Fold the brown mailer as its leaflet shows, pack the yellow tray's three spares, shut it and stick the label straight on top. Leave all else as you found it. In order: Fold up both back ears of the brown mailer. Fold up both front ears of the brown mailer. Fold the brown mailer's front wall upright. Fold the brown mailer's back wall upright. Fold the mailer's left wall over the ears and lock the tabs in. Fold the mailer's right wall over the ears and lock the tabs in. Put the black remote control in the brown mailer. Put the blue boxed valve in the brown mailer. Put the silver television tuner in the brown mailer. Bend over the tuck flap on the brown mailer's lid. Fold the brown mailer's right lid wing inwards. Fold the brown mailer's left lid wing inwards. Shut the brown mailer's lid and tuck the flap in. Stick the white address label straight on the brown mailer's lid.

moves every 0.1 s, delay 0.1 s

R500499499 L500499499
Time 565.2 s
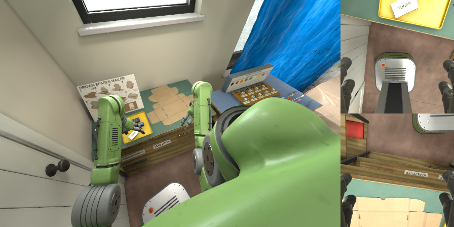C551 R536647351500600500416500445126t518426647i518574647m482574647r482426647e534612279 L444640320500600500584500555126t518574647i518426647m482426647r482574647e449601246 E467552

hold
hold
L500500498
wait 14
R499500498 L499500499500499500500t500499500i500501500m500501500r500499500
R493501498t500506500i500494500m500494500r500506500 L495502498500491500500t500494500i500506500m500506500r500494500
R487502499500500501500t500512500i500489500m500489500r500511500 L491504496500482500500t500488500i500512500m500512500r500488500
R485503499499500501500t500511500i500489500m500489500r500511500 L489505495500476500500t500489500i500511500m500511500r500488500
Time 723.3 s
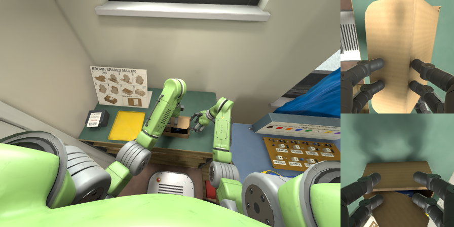C556 R539667335457590507483499401046t518469647i518531647m482531646r482470646e553628257 L505644333500600502514498599038t518527646i518474646m482473647r482527647e466608271 E506557

hold
hold
R499503499 L499500499506500499500
R498508499 L498499499513500498500e491514480
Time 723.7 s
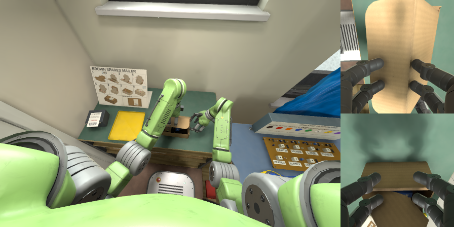C556 R539668335456590506486500401046t518469647i518531647m482531646r482470646e553628257 L505644333500600502514498599039t518528646i518473646m482473647r482527647e466608271 E506557

R498509499 L498499498512499499500
R499508499
R499506499500500499500 L499500499506500499500
R499506499 L499503499512500498500
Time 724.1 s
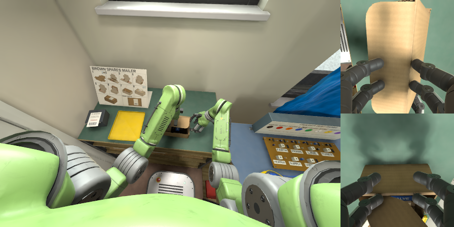C556 R538670336456590507486500401046t518469647i518531647m482531646r482470646e553629257 L504643334502599516513484598039t518528646i518473646m482473646r482527647e463612265 E506557

Rr500499501 L499506496522500497500m500499500
L498507494533500496500
Rm500499501e499501499 L499508494529500496500e466527457
L500512500507500498500t500499500i500502500m500502500r500497499
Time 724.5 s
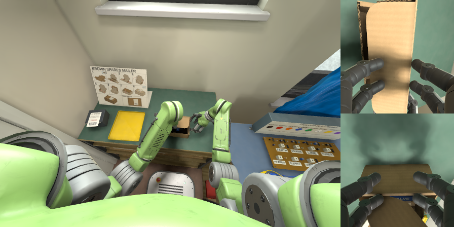C556 R538670336456590507486500401046t518469647i518531647m482531646r482470646e553629257 L504645333506588547512453587039t518528646i518473646m482473646r482527647e455624252 E506557

L501518505490500501500t500495499i500507499m500507499r500491498
Rm500500502 L501523506487500502500t500494499i500508498m500509498
Rr500500501 L500524503492500502500i500507498m500509498
L499523499498500501500t500498500i500504500m500505499r500496500
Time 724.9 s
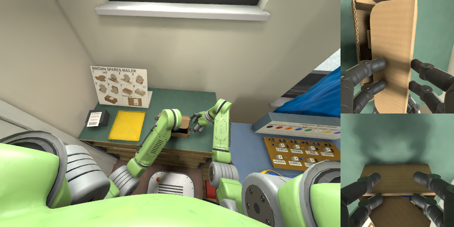C556 R538670336456590507486501401046t518469647i518531647m482530646r482470646e553629258 L504651334507589545512454588032t518525646i518476646m482476646r482524646e454625252 E506557

Rm500500501 L498521496504500500500t500500501i500501500m500503500r500499500
R499506499500500499500 L498519494508500499500t500501500i500499500m500501500r500500501
Rr500499501 L498517495510500498500t500501500i500499500m500501500r500501501
L498517495511500499500t500501500i500499501m500501500r500501501
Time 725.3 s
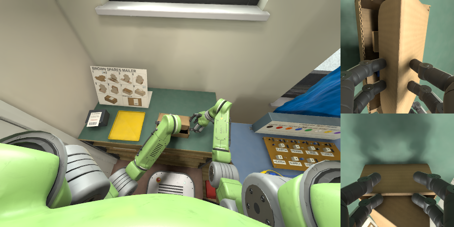C556 R538670336456590507486501401046t518469647i518531647m482530647r482470647e553629258 L504659333507587549512450586032t518524646i518477646m482476646r482523646e451628248 E506557

L499514496510500499500i500499501m500501500r500501500
Rm500501501 L499508498t500501500m500500501
hold
hold
